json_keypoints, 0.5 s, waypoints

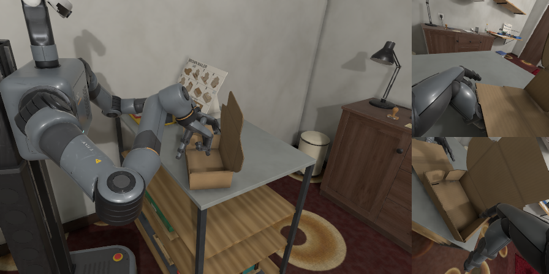R 476 -123 971, -14 -14 -98, 95 25 -17, 71, tips 17 -13 122, 29 104 124, 6 44 75, -13 40 67. L 629 232 849, -2 -74 -67, -100 1 2, 71, tips 17 13 121, 29 -106 123, 6 -44 75, -13 -41 67. Base. Camera 306 -894 1447, 23 86 -46, 97 -23 5
{"right": {"points": [492.0, -105.7, 1088.4, 432.5, -134.3, 978.5, 519.0, -111.8, 963.2], "thumb": [16.7, -13.1, 121.8], "index": [28.9, 104.4, 124.1], "middle": [5.6, 43.9, 75.2], "ring": [-13.1, 40.3, 66.8]}, "left": {"points": [631.2, 321.0, 929.0, 583.3, 232.4, 849.5, 674.5, 231.8, 847.5], "thumb": [16.7, 13.1, 121.4], "index": [29.0, -105.6, 123.5], "middle": [5.6, -43.6, 75.0], "ring": [-13.1, -40.6, 67.2]}, "base": [0.0, 0.0, 0.000]}

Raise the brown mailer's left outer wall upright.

{"right": {"points": [494.0, -32.4, 1065.0, 433.2, -57.3, 955.0, 519.7, -40.1, 939.8], "thumb": [16.5, -13.3, 122.2], "index": [28.3, 104.6, 124.2], "middle": [5.6, 43.9, 75.4], "ring": [-13.2, 40.2, 66.6]}, "left": {"points": [632.1, 321.0, 928.2, 584.1, 232.4, 848.7, 675.3, 231.8, 846.7], "thumb": [16.6, 12.6, 121.7], "index": [29.3, -106.5, 123.5], "middle": [5.6, -43.5, 74.9], "ring": [-13.1, -40.7, 67.2]}}
